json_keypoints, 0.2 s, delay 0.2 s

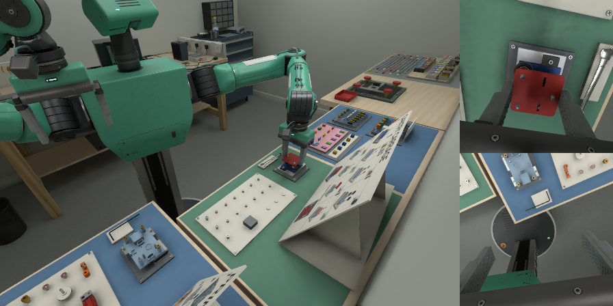R 363 -177 341, 0 0 -100, 0 -100 0, 110. L 432 403 60, 0 0 -100, -97 -23 0, 57. Camera 891 -115 556, -71 40 -58, 52 85 -5
{"right": {"points": [363.3, -176.6, 461.1, 363.1, -111.8, 341.0, 363.0, -241.8, 341.2]}, "left": {"points": [431.5, 402.7, 179.9, 394.3, 393.9, 59.8, 469.0, 411.5, 60.0]}}

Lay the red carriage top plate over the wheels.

{"right": {"points": [363.4, -176.7, 461.1, 363.2, -111.8, 341.0, 363.1, -241.8, 341.1]}, "left": {"points": [431.7, 402.6, 179.8, 387.2, 392.0, 59.8, 476.4, 413.1, 59.9]}}
